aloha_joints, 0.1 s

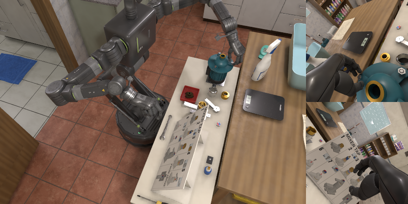R joints 110 106 -91 136 70 -51 9, 385 -391 1072, 43 -20 -88, 86 41 32, 35, tips 15 22 125, 24 72 126, 6 72 125, -10 40 66, -21 39 60. L joints 104 53 -104 97 80 -51 28, 560 230 976, 0 0 -100, -93 37 1, 20, tips 16 -29 124, 24 -65 126, 6 -64 125, -10 -41 60, -22 -41 54. Torso joints 282. Base. Camera 708 -831 1976, -33 46 -82, 85 53 -4
[1.817, 0.920, -1.810, 1.686, 1.396, -0.890, 0.484, 0.21, 0.016, -0.029, 0.124, 0.024, -0.065, 0.126, 0.006, -0.064, 0.125, -0.010, -0.041, 0.060, -0.022, -0.041, 0.054, 1.921, 1.845, -1.590, 2.375, 1.215, -0.893, 0.157, 0.37, 0.015, 0.022, 0.125, 0.024, 0.072, 0.126, 0.006, 0.072, 0.125, -0.010, 0.040, 0.066, -0.021, 0.039, 0.060, 0.282, 0.000, 0.000, 0.000]

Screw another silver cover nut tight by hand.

[1.858, 0.852, -1.853, 1.764, 1.130, -1.100, 1.118, 0.22, 0.015, -0.029, 0.124, 0.024, -0.065, 0.125, 0.006, -0.064, 0.125, -0.010, -0.042, 0.063, -0.022, -0.041, 0.056, 1.924, 1.845, -1.585, 2.374, 1.222, -0.899, 0.155, 0.37, 0.015, 0.021, 0.125, 0.024, 0.072, 0.126, 0.006, 0.071, 0.125, -0.010, 0.040, 0.066, -0.021, 0.039, 0.060, 0.281, 0.000, 0.000, 0.000]
